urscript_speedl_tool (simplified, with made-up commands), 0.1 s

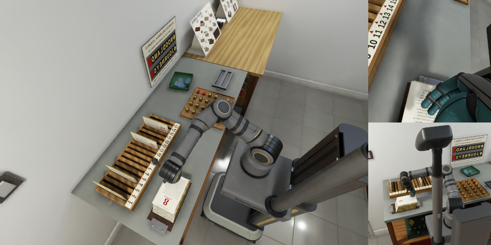R -100 785 254, -51 84 -16, 67 51 54, 22, tips 13 22 104, 18 56 105, 3 57 105. Base. Camera 887, -3 81 59, 100 4 0

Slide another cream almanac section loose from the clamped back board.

speedl(in_tool([0.055, -0.074, 0.074, -0.22, -0.39, -0.15]), a=5)
rq_move(186)
set_thumb([0.000, 0.000, 0.000])
set_index([0.000, 0.000, 0.000])
set_middle([0.000, 0.000, 0.000])
set_base([0.000, 0.000, 0.00])
